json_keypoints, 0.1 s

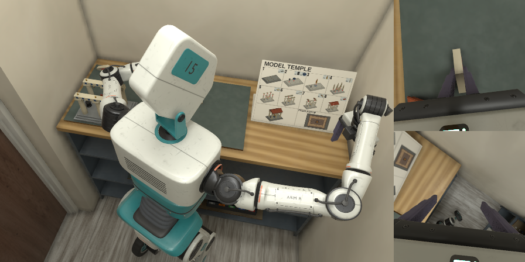R 442 -492 1119, 7 -6 -100, -64 -76 0, 128. L 503 242 897, 11 -17 -98, -84 -55 0, 22. Base. Camera -369 -391 2030, 51 34 -79, 57 -82 2
{"right": {"points": [433.0, -484.3, 1238.5, 489.4, -435.1, 1119.1, 394.0, -548.2, 1119.1]}, "left": {"points": [489.8, 262.5, 1014.6, 485.9, 230.2, 897.2, 520.7, 253.0, 897.2]}, "base": [0.0, 0.0, 0.000]}

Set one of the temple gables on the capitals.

{"right": {"points": [432.8, -484.4, 1238.6, 489.3, -435.1, 1119.2, 393.8, -548.3, 1119.1]}, "left": {"points": [485.3, 265.4, 1034.9, 486.8, 236.4, 917.5, 511.4, 253.1, 917.4]}, "base": [-0.1, 0.0, 0.000]}
